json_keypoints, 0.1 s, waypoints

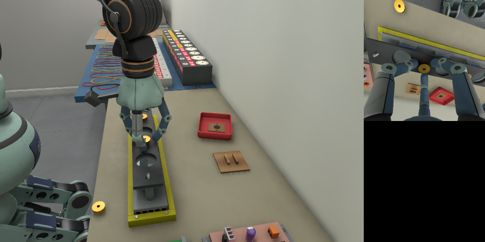R 280 -325 103, 1 0 -100, 53 85 0, 32, tips 0 -24 146, 21 12 147, -21 12 146. Base. Camera 142 -744 414, 41 75 -52, 88 -47 1
{"arm": {"points": [279.0, -325.1, 222.7, 265.8, -347.5, 102.7, 293.7, -303.0, 102.8], "thumb": [0.0, -24.0, 146.2], "index": [21.4, 11.9, 146.7], "middle": [-21.0, 12.2, 146.2]}, "base": [0.0, 0.0, 0.000]}

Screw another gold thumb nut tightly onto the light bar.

{"arm": {"points": [279.5, -324.6, 223.0, 278.4, -347.3, 103.1, 280.7, -303.2, 102.9], "thumb": [0.0, -20.0, 146.2], "index": [16.4, 9.9, 146.7], "middle": [-17.0, 10.2, 146.2]}, "base": [-0.1, 0.2, 0.000]}
